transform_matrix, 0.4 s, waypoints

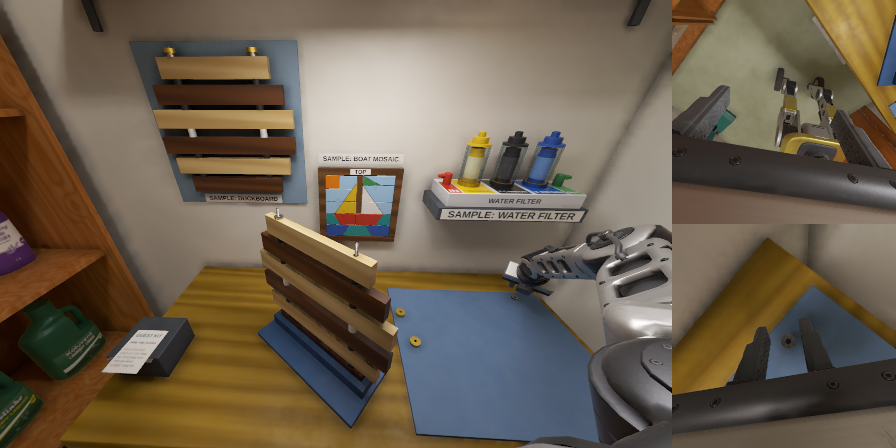R 271 -831 56, 18 -58 -80, -95 -30 0, 33. L 330 219 446, 0 0 -100, 0 -100 0, 110. Base. Head -32 29. Camera 117 -48 580, 74 -47 -48, -53 -85 0
right matrix: 0.237 -0.955 0.180 0.271 -0.759 -0.298 -0.579 -0.831 0.607 0.001 -0.795 0.056; gripper: 0.033
left matrix: 1.000 0.001 0.000 0.330 0.001 -1.000 0.000 0.219 0.000 0.000 -1.000 0.446; gripper: 0.110
base: 0.000 0.000 0.000
head: -0.560 0.500

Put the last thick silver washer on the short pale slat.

right matrix: 0.239 -0.954 0.179 0.272 -0.759 -0.299 -0.578 -0.828 0.606 0.002 -0.796 0.025
